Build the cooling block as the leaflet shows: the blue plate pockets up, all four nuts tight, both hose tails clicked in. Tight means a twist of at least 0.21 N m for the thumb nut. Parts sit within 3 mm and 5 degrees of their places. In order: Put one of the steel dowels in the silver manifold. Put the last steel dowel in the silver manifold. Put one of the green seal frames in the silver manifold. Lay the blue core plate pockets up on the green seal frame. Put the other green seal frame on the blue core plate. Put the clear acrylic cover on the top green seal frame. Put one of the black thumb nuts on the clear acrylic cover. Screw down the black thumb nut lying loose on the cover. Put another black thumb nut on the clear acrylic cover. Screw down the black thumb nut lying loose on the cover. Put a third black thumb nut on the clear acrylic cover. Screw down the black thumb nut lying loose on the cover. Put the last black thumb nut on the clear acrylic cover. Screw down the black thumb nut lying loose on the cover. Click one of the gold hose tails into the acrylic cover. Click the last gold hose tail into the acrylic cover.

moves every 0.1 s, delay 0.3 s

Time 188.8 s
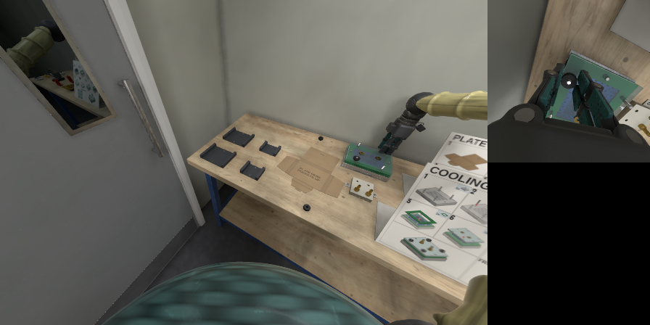C544 R674632408500600500454500411025e657533296

R500499500500555500504e487486509
R499499500500555500500
R500499500500556500500e485485510
R500499500500556500500
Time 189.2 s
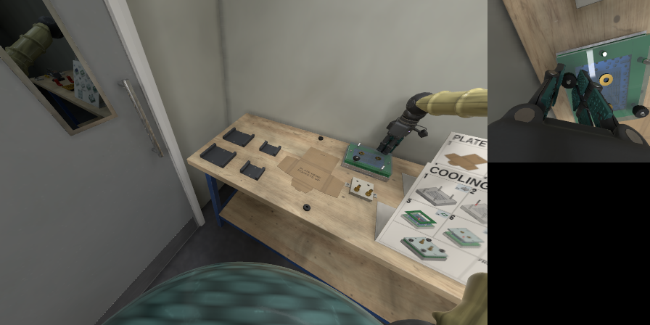C544 R674632408500600500407500463024e654528298

R499499500500556500500
R499499500500558501500e482487513
R499499500500558501500
R500499500500559500500
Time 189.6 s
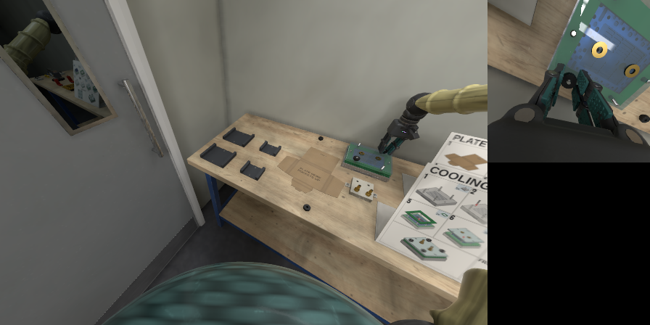C544 R675632408500600500410500544024e648521302

R499499500499559500500e476488517
R499499500499559500500
R500499500500560500500
R499499500500560500500e472492519
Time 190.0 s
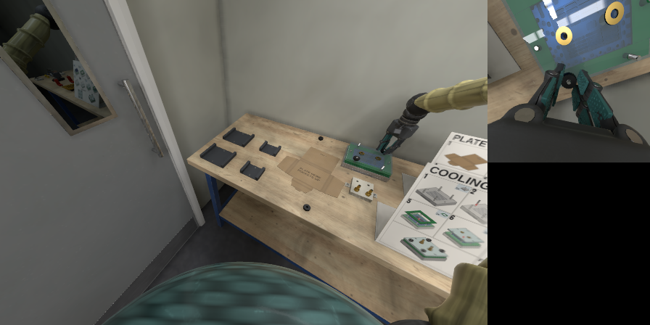C544 R675632408500600501477499597025e638515309

R499499500499559500500
R499499500499552500500e475496517
R499498500499544500500
R500498499500528500500
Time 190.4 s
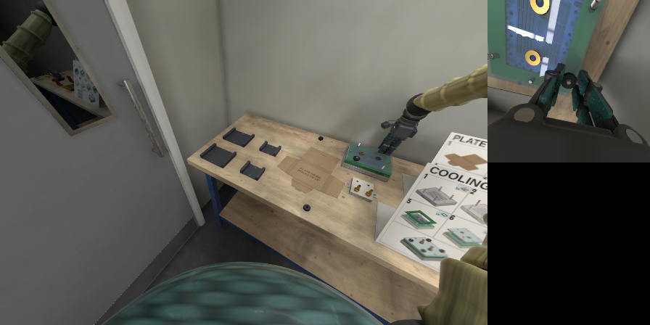C545 R675632408500600501561500579025e628511316

R500498500500512500500
hold
hold
R499498500500485499510
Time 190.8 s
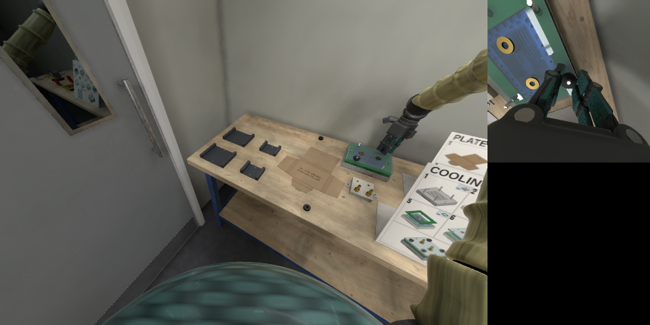C545 R675632408500600500596500528025e619510322

R499498500500468499500
R499499499500454500500e523503484
R500501499499446500500
R500500500500441500500e529508481
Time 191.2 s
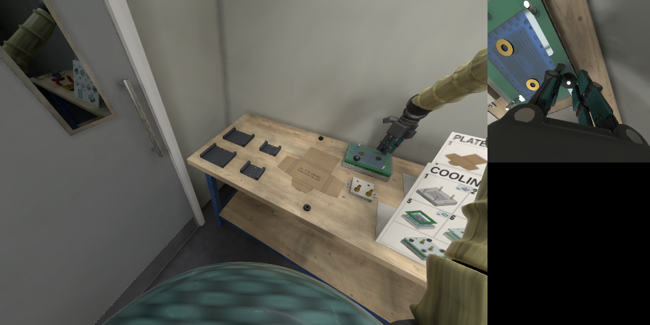C545 R675632408500600500595500532028e619510321

R499499501500440500500
R499499499500441500500e527510481
R499499499500441500500
R500500500500441500500e525513482
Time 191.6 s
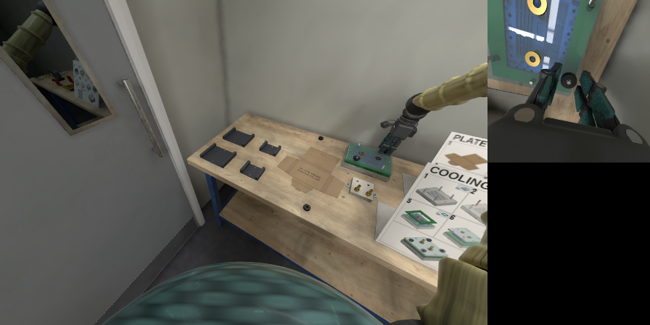C545 R674632408500600500545500589035e629512315

R500500500500441500500
R499500500500443500500
R499499500500443500500e520515486
R499499500501443500500
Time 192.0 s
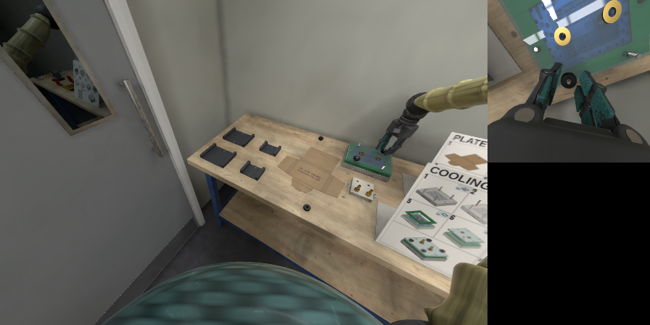C545 R675632408500600500458500591035e641517307

R500500499500443500500
R499500500500445499500e515516490
R498499500500446499500
R499499499500446500500
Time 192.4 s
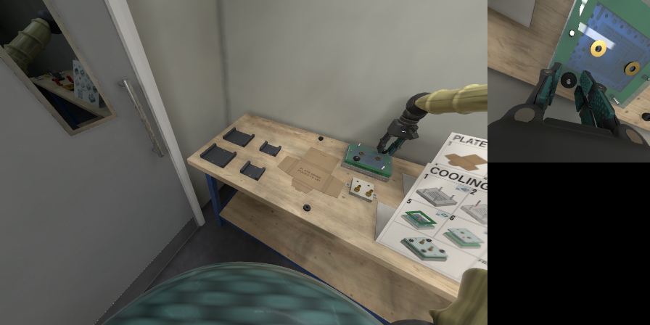C545 R675632408500600500404500527035e649523301

R499499500500447500500
R499500500500450500500e510513493
R499500500500457500500
R500499500500469500500
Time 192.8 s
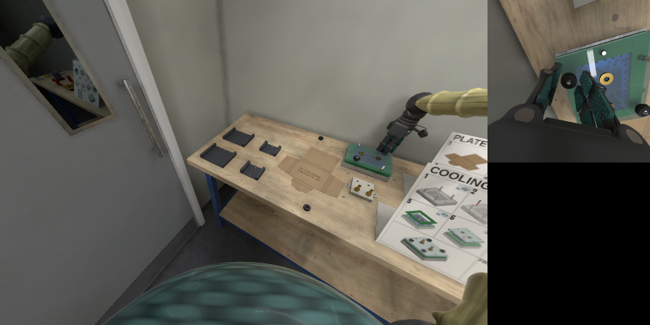C545 R675632408500600500415500448035e655529298

R499498500500485500500
hold
hold
hold
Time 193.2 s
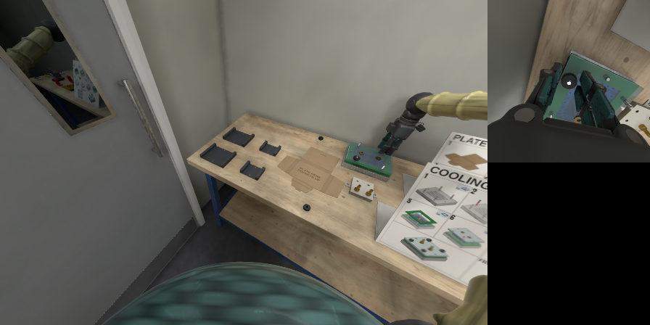C545 R675632408500600500462500408035e658533296

R500500499500514500483
R500500500500528500500
R499498500500541500500e495492503
R499498500501549500500
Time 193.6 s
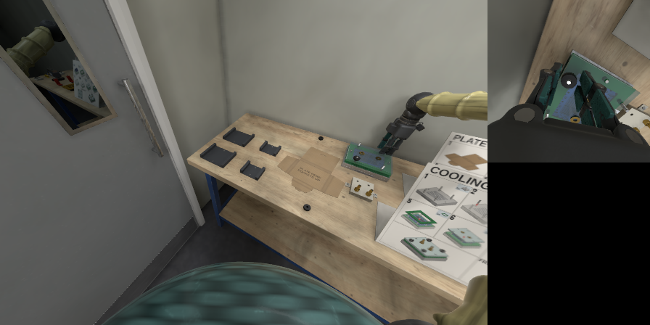C545 R675632408500600500465500406035e658534296

R499498500500553500500
R499498500500553500500e488487508
R499498500500545500504
R499498500500536500500
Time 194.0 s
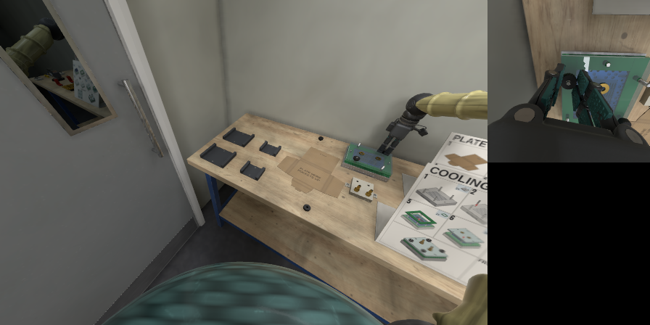C545 R675633408500600500420500440025e656530297

R500498500500534500500
R499498500500533500500e492492506
R500498500500525500500
R500498500500516500500
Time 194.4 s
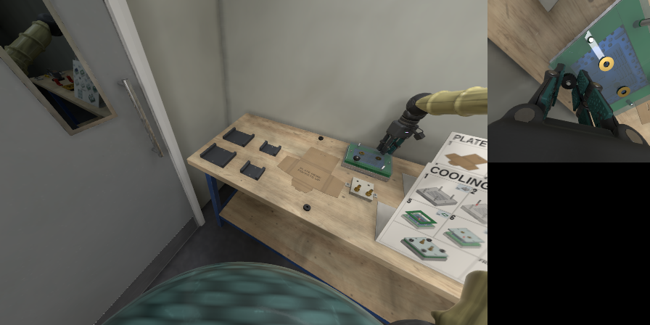C545 R675632408500600500400500503025e651525300

R500498500500512499500
R500498500500512499500
R500498500500512500500
R499499500500495500500
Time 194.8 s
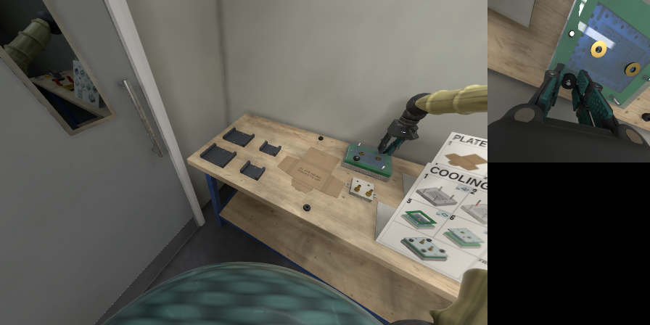C545 R675632408499600500408499540025e648523302

hold
hold
hold
hold
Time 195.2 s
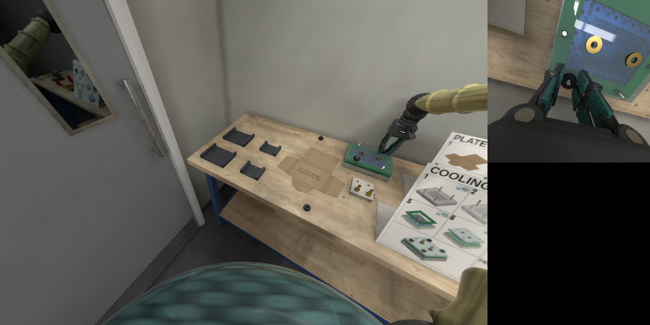C545 R675632408500600500412500547025e647522303

R499499499500511500490
R499499499500523500500
R499499500500526500500e493495504
R499499500500524500500
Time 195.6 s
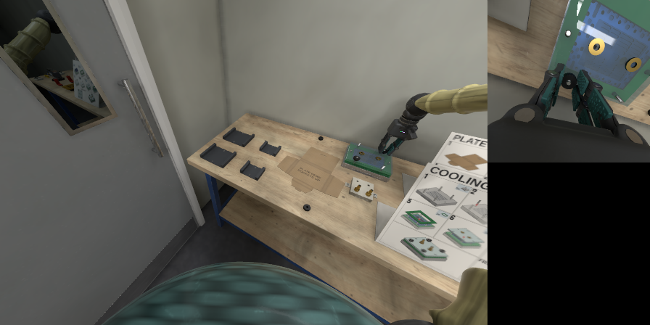C545 R675632408500600500410500544025e648522303

R499499499500519500500
R499499499500515500500
R499499499500509500500
hold
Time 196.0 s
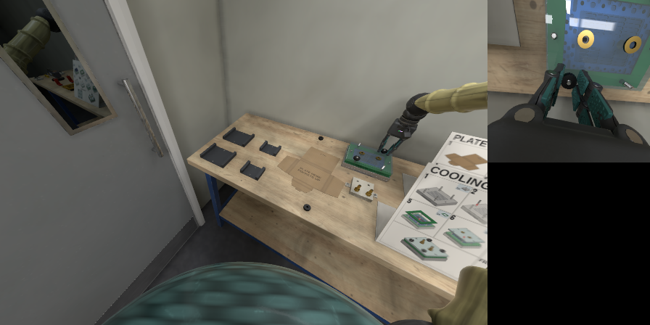C545 R675632408500600500430500571025e645519304

hold
hold
hold
R499499499500505500500
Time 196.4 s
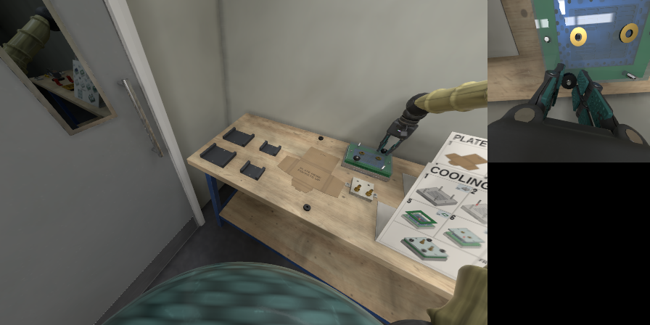C545 R675632408500600500439500579025e643518305

R499499499500509500500
R499499499500510500500
R499499500500509500500
hold
hold
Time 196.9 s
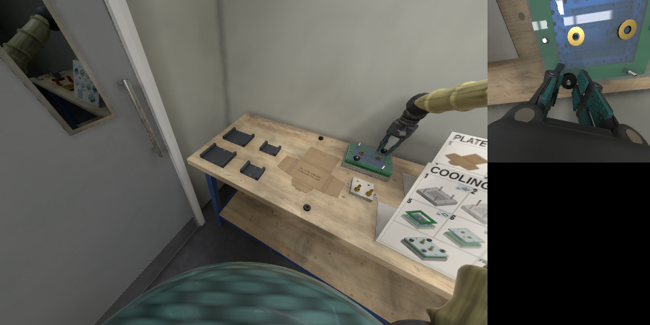C545 R675632408500600500445500583025e643518305

R499499499500505500500
R500499499500509500500
R499499499499509500500
R499499499499507500500
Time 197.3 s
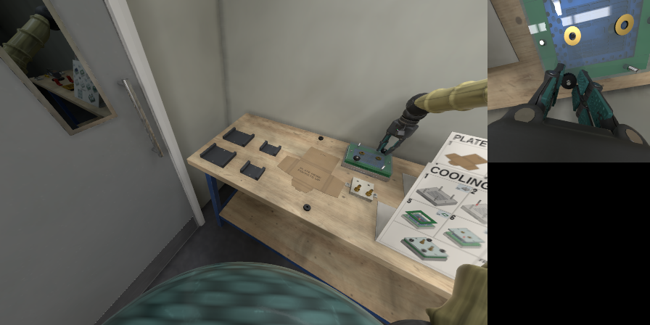C545 R675632408500600500450500587025e642517306

R499499499500505500500
hold
hold
R499499499500505500500
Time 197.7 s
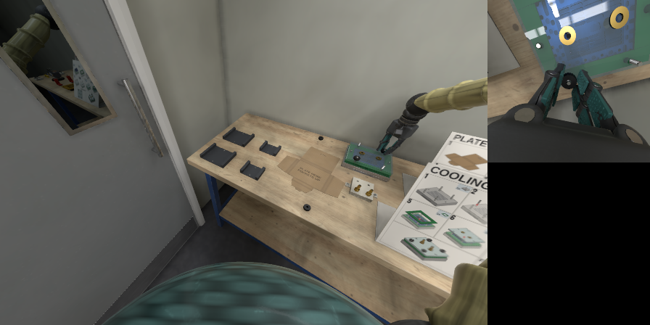C545 R675632408500600500460500591024e640517307

R499499499500508500500
R499499499500509500500e499499501
R499499499500508500500
R499499499500506500500
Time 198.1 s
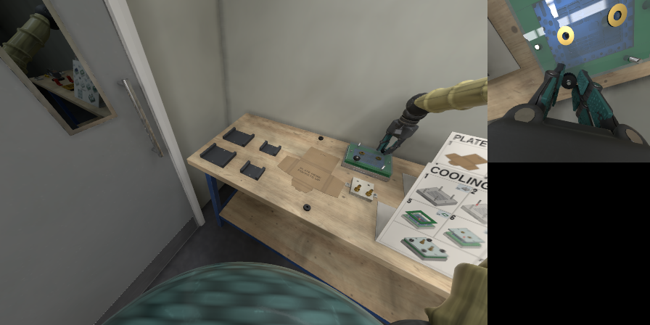C545 R675632408500600500464500593024e640516307

hold
hold
R499499499500502500513
hold
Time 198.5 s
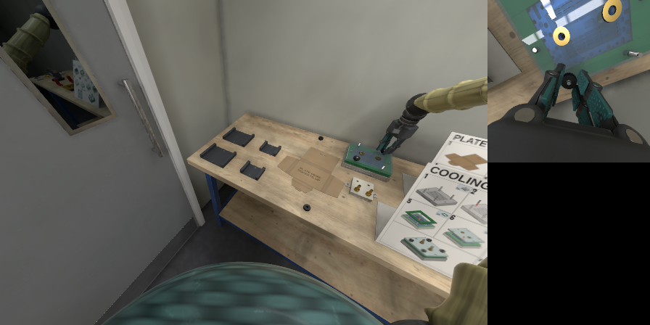C545 R675632408500600500471500596024e639516308

hold
hold
hold
hold
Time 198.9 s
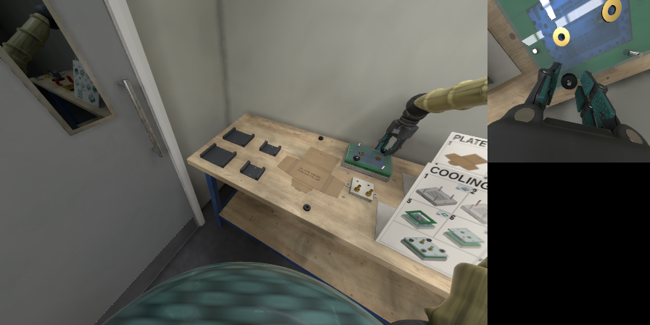C545 R674632408500600500472500596038e639516308

R499493500
R498485501500499500516
R492476505500497500500
R483473510500495500500
R470482519500490499500
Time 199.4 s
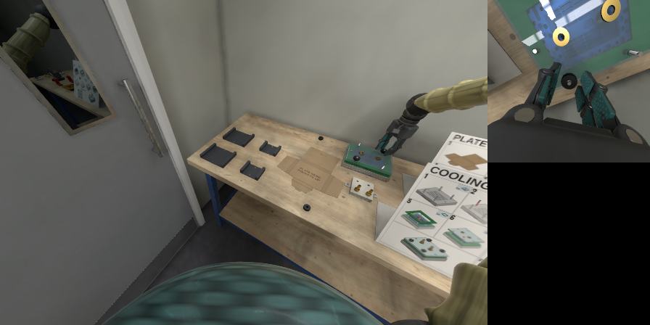C545 R674632407500600500472500596038e639515308

R459494527500486499500e485500516
R454500531500485499500e483503520
R455501531500485499500e482504521
R454499531501484499500
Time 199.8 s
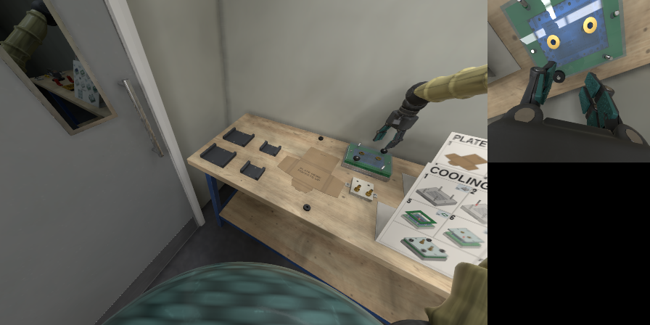C544 R668622412500600501464499593054e635511309

R455499530501485499500
R454499530501485500500
R454500530501485500500
R455500530501484499500
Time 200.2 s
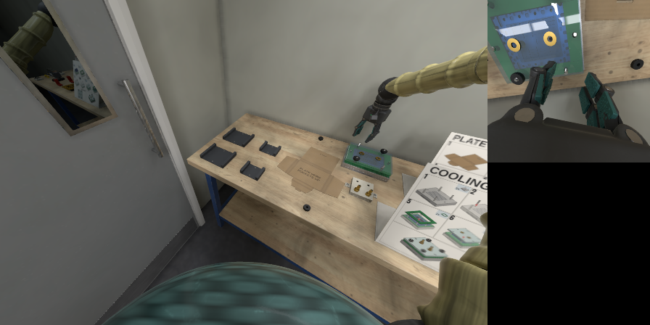C545 R648623425502600501444500583054e627513318

R455500530501484499500e479511520
R457503528501486499500e481513520
R463508524501488500500
R476516516501492500500
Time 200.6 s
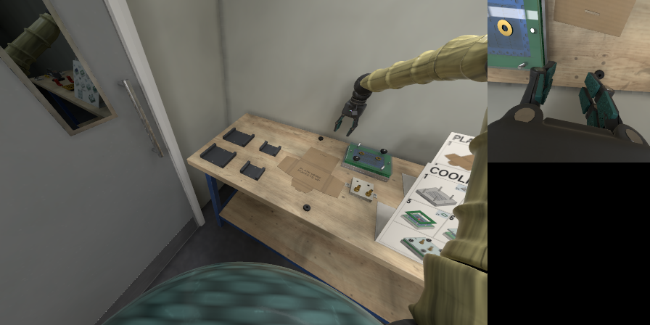C545 R629623439502600502426500567054e616516328

R490523506
R498520501501499500500
R500513499
R500505499
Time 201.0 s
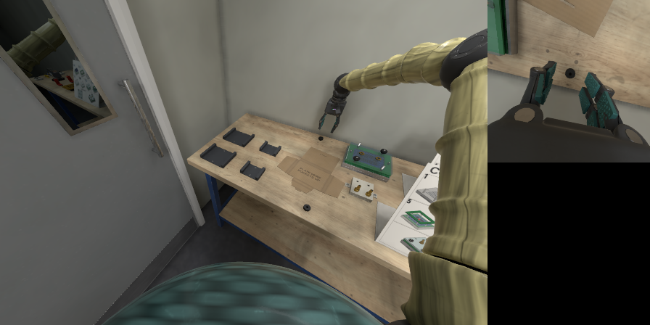C545 R614627449503600503415501553054e609522336

hold
R500500500
R500500500
hold
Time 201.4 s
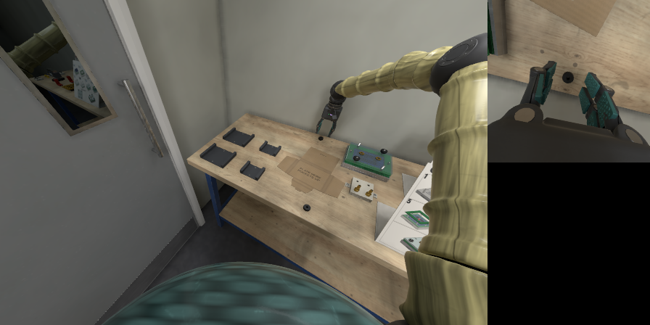C545 R613633449503600504415500552054e609524337

hold
R500503502500500500488
R502508504
R503516507
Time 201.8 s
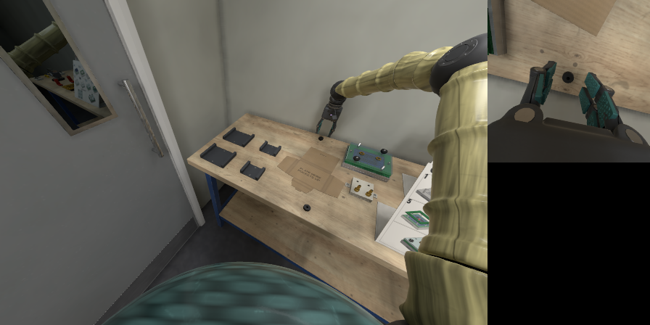C545 R613633449503600504415500553054e609525337

R504520510
R503521508
R501519504
R500513500
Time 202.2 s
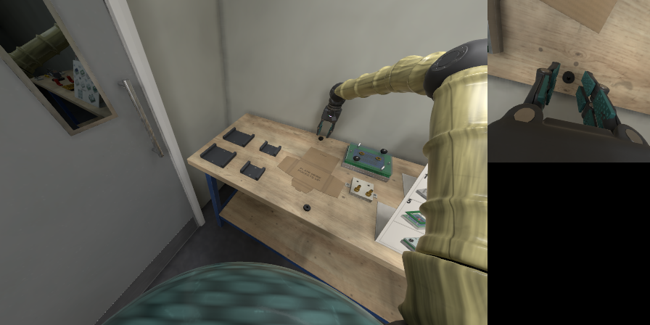C545 R614637451503600504415500553042e608528339

R500507500
hold
hold
hold
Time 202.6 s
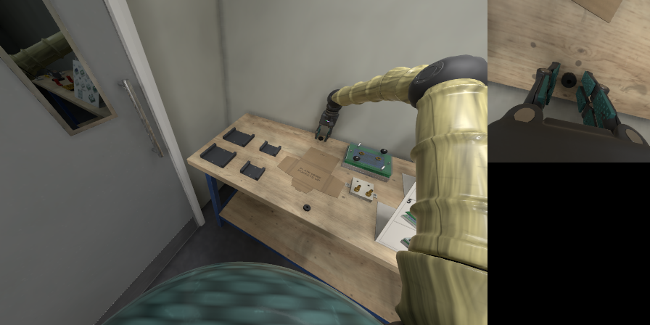C545 R615645453503600503415500553042e607534342

hold
R500500500500500500460
R500500500500500501460
R499500499500500500460
R499499499
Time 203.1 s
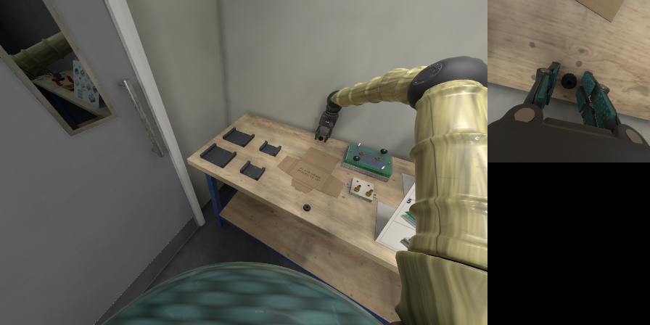C545 R615646453503600504415500553042e607535343

R499499500500500500500
hold
hold
hold
